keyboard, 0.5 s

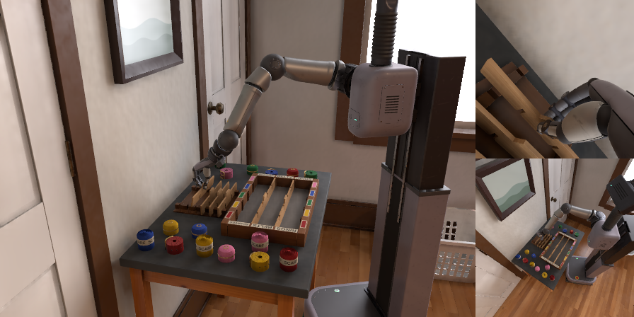R -137 610 1317, 0 100 0, -96 0 28, 0, tips 13 32 105, 16 44 102, 3 46 106, -11 47 102. Base. Camera 679, -1 36 93, 100 2 0

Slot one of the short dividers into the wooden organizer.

> r31 x1
